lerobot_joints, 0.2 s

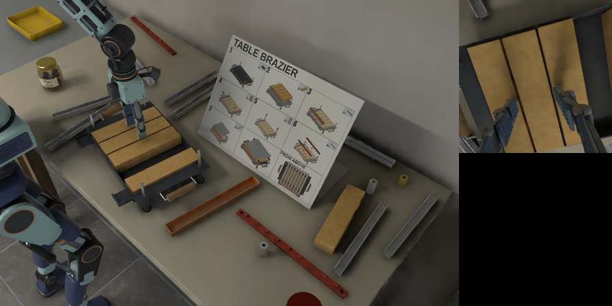R joints 3 25 -43 122 26 42 -53, 332 -256 98, 0 0 -100, -19 -98 0, 61. Torso joints 415. Base. Camera -166 -1090 963, 51 47 -72, 68 -73 1
{"j1.pos": 3.1, "j2.pos": 25.0, "j3.pos": -43.4, "j4.pos": 122.3, "j5.pos": 25.8, "j6.pos": 42.0, "j7.pos": -52.6, "grip.pos": 44, "t1.pos": 415.4, "forward.pos": 0.0, "left.pos": 0.0, "turn_left.pos": 0.0}

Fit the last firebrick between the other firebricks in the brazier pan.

{"j1.pos": 3.3, "j2.pos": 26.5, "j3.pos": -42.8, "j4.pos": 117.0, "j5.pos": 25.1, "j6.pos": 45.8, "j7.pos": -51.7, "grip.pos": 56, "t1.pos": 415.3, "forward.pos": 0.0, "left.pos": 0.0, "turn_left.pos": 0.0}
